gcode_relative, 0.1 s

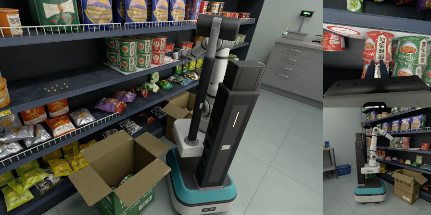R 600 201 936, 75 63 -19, -66 73 -18, 13. Base. Camera -870 520 1330, 84 -17 -52, -16 -98 8

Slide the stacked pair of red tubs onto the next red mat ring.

G91 G1 X4.5 Y5.1 Z-11.7 A1.3 B1.8 C-0.7 S13.4
